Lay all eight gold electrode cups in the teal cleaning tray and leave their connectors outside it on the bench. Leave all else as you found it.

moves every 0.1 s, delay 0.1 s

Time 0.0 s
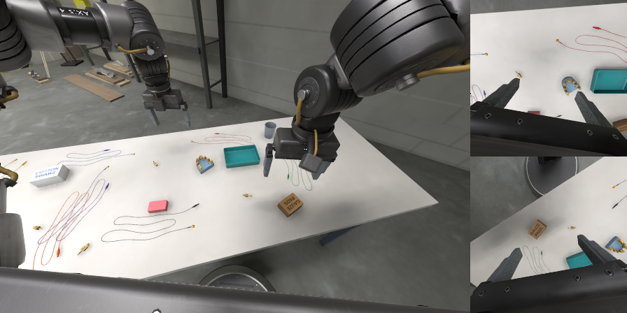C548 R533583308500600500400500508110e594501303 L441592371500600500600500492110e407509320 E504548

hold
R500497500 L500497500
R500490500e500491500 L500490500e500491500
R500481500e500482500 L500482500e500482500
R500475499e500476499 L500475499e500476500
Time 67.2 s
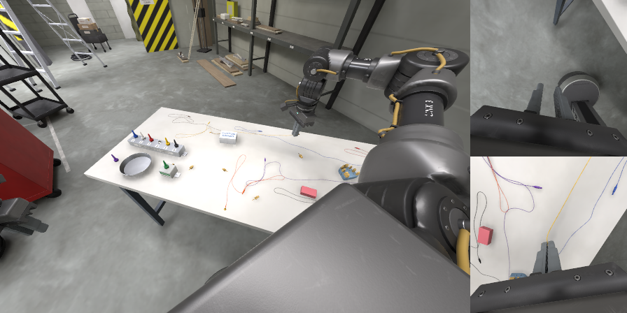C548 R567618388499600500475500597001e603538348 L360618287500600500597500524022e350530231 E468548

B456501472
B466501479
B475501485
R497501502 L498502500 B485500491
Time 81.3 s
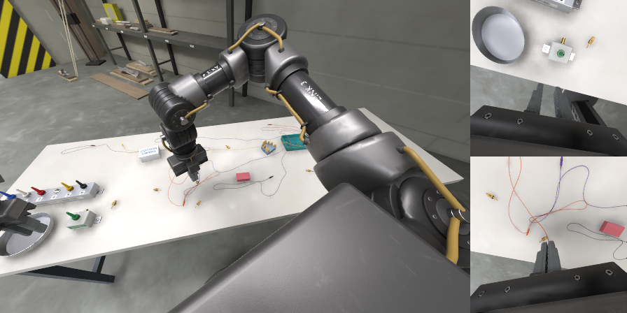C548 R464622334500600500578500562001e517527353 L360618286500600500597500524022e353530229 E468548

R541500552500485500500e548496512
R541500552500485500500e546496509
R541500551501485500500e541497506
R541500552501485500500
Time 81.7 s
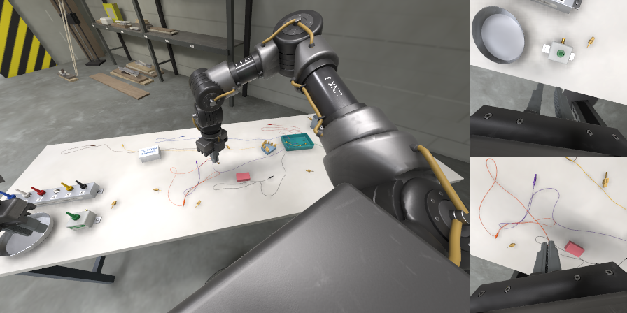C548 R481622356500600499563501578001e537526358 L360619286500600500597500524022e353530229 E468548

R540500553500484500500
R540500553500484500500e531507503
R541500552501484500500e528508502
R541500551501485500500e521506501
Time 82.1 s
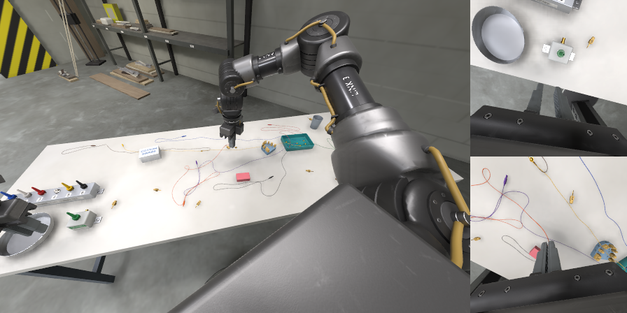C548 R498622377500600499545501590001e552527360 L360619286500600500597500524022e353530229 E468548

R541500552501485499500e516511502
R542499551500485500500
R544501549500484500500
R549500543501484500500e511509501
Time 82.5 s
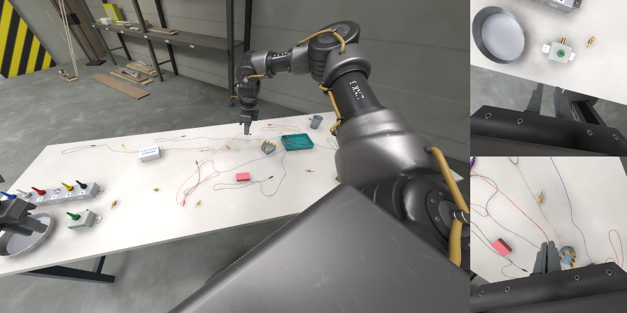C548 R516622398500600499524501597001e559531361 L360619286500600500597500524022e353530229 E468548

R554500535501484500500
R561500524501485500500e525509499
R563500515501485500500e530506497
R566500506500484499500
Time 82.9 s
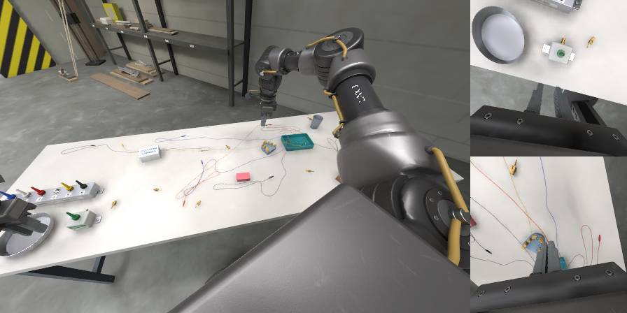C548 R538622413499600500502500600001e566534360 L360619286500600500597500524022e353530229 E468548

R566500500500484499500
R566503496500486500500
R563508495500488500500
R556521496500491500500e531516491
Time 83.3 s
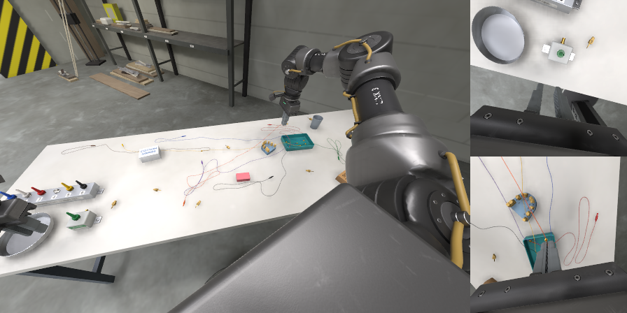C548 R565623414500600500481500598001e581535357 L360619286500600500597500524022e353530229 E468548

R544534497500494500500e521527496
R526539499500496499500e513529499
R509533500
R500519500
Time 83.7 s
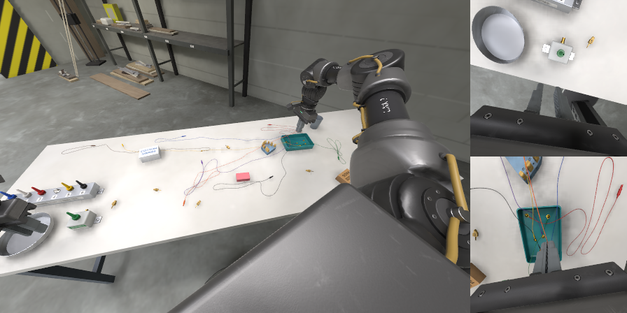C548 R583634412500600499471500596001e590544355 L360619286500600500597500524022e352530229 E468548

R499506500
hold
hold
hold
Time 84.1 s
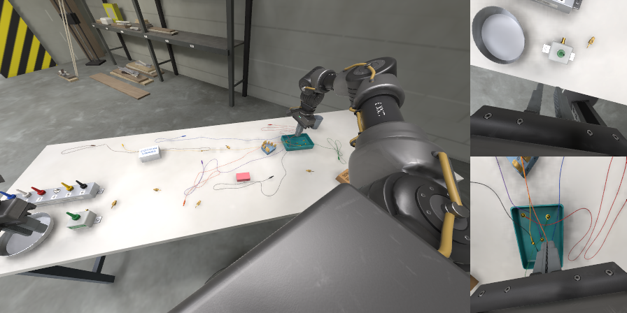C548 R584639413500600500470500596001e590547355 L360619286500600500597500524022e353530229 E468548

hold
hold
R499499499
hold
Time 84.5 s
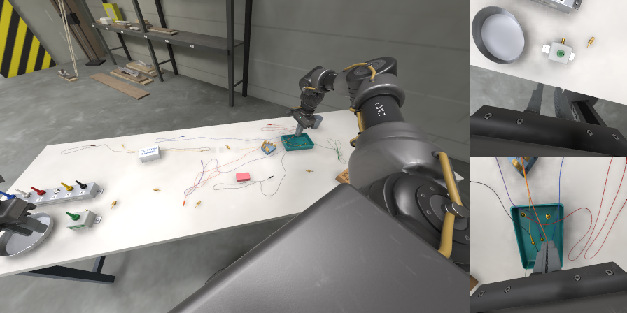C548 R584639413500600500470500596001e590547355 L360619286500600500597500524022e353530229 E468548

hold
hold
hold
hold
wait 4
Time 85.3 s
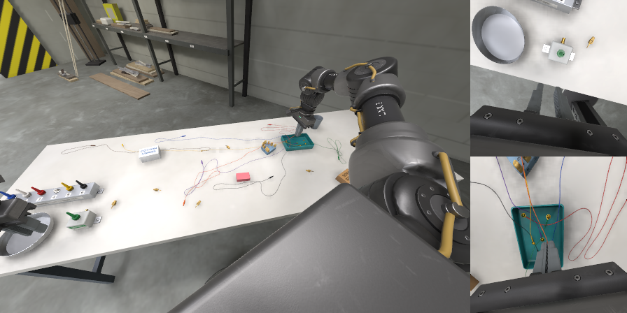C548 R584639412500600500470500596001e590547355 L360619286500600500597500524022e353530229 E468548

hold
R500508500
R499516500
R499520501
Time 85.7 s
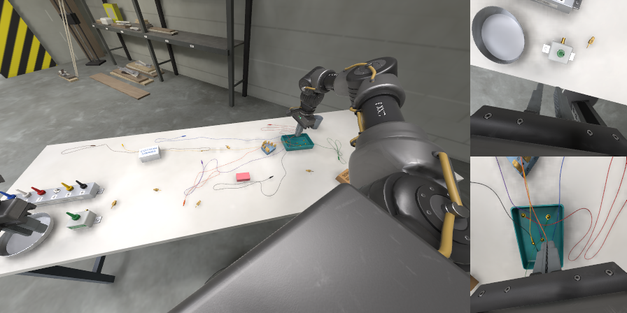C548 R584640413500600500470500596001e590547355 L360619286500600500597500524022e353530229 E468548

R499519501501500501500
R499515501
R500511500500500500521
R500506500500500500500
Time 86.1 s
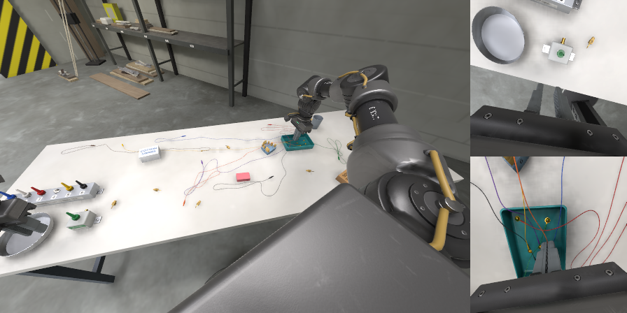C548 R583648413499600500470500596001e589552356 L360619286500600500597500524022e353530229 E468548

hold
hold
hold
hold
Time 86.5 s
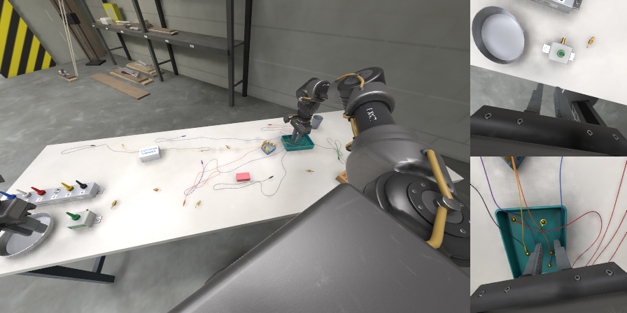C548 R583649413500600500470500596022e588553356 L360619286500600500597500524022e353530229 E468548

hold
hold
hold
hold
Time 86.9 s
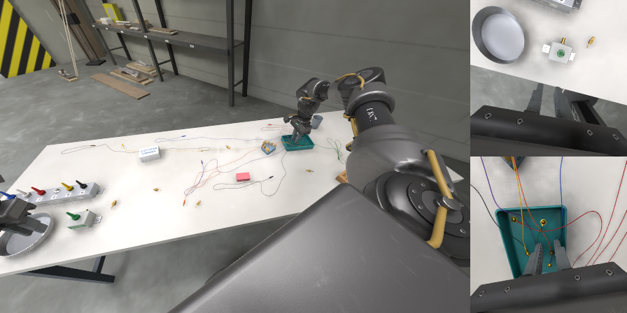C548 R583649413500600500470500596022e588553356 L360619286500600500597500524022e353530229 E468548

hold
hold
hold
hold
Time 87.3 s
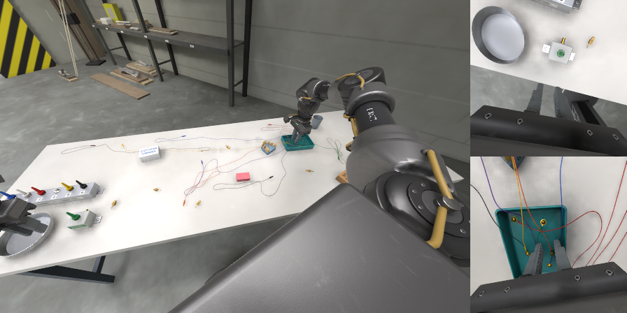C548 R583649413499600500470500596022e588553356 L360619286500600500597500524022e353530229 E468548

hold
hold
hold
hold
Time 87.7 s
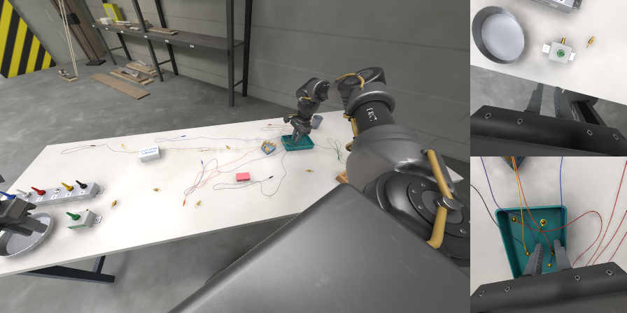C548 R583649413499600500470500596022e588553356 L360619286500600500597500524022e353530229 E468548

hold
hold
hold
hold
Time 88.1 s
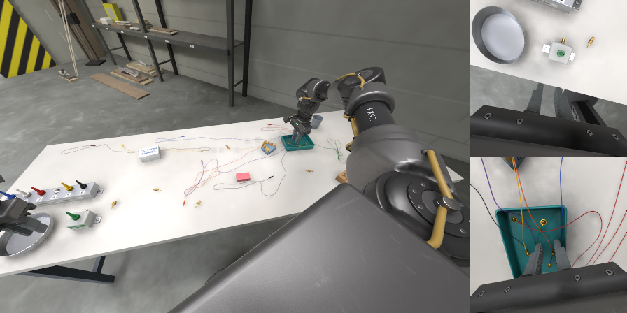C548 R583649413500600500470500596022e588553356 L360619286500600500597500524022e353530229 E468548

hold
hold
hold
hold
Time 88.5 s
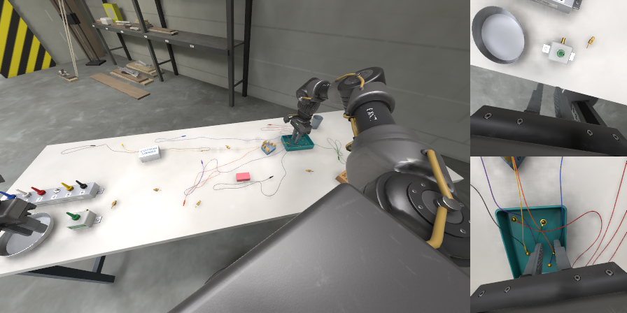C548 R583649413500600500470500596022e588553356 L360619286500600500597500524022e353530229 E468548

hold
hold
hold
hold
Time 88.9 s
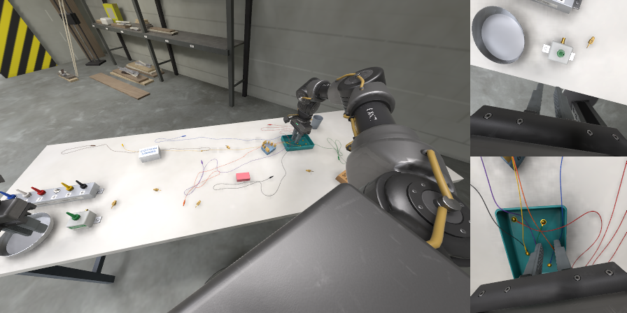C548 R583649413500600500470500596022e588553356 L360619286500600500597500524022e353530229 E468548

hold
hold
hold
R500486500
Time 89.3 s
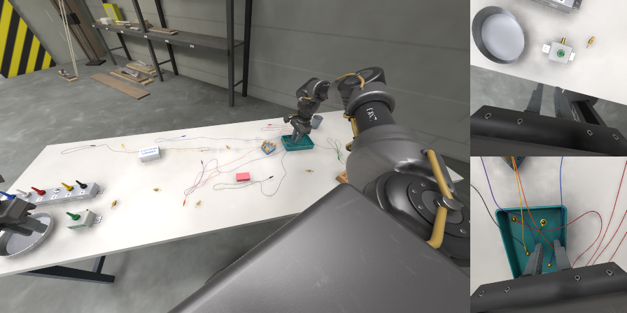C548 R583649413500600500470500596022e588553356 L360619286500600500597500524022e353530229 E468548

R499469500
R497452499500501500500
R492443497500502500500
R477443494500503500500
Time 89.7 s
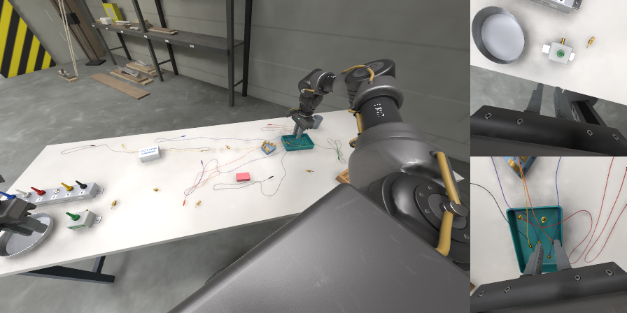C548 R583639413499600500471500596022e590546355 L360619286500600500597500524022e353530229 E468548

R462452490499503500500
R447468487499503499500
R438482485499504499500
R435494484499504500500
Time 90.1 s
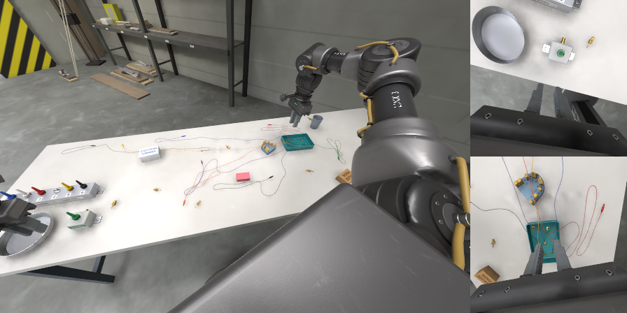C548 R569619410499600501475499597022e589536354 L360619286500600500597500524022e353530229 E468548

R435498484500503500500
R434500483500503500500
R434500484500503500500
R435500484499503501500e459490508
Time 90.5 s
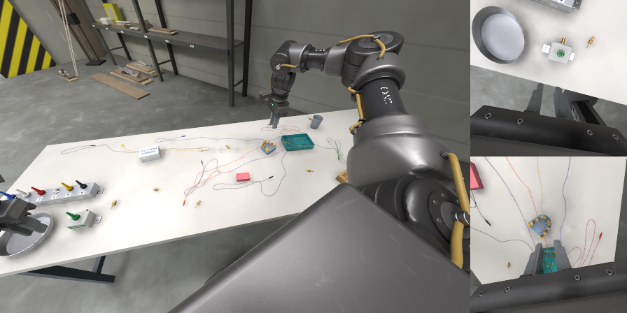C548 R542617403501600501480499598022e579534357 L360619286500600500597500524022e353530229 E468548

R439500485500503501500e458488506
R451499487
R463500490
R480500495
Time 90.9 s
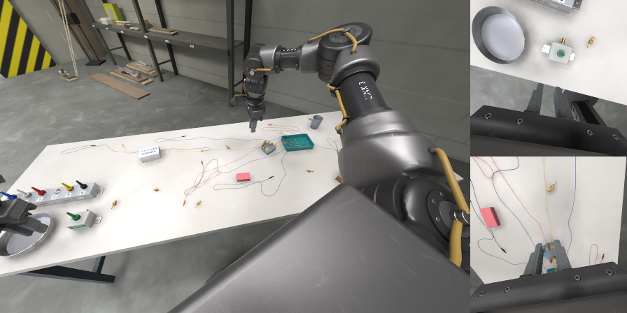C548 R518618397501600501484500599022e563531360 L360619286500600500597500524022e353530229 E468548

hold
hold
hold
hold
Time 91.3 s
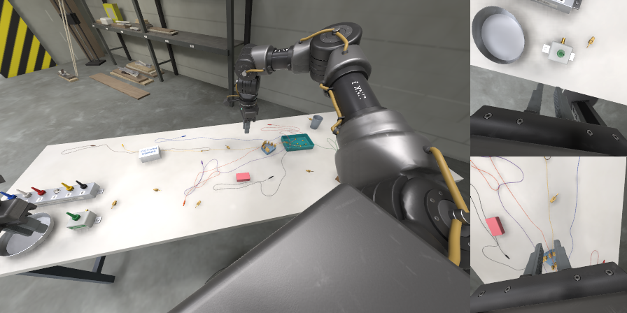C548 R512618396500600501484499599022e559531360 L360619286500600500597500524022e353530229 E468548

B505500500
B516500500
B530500499
B536500497
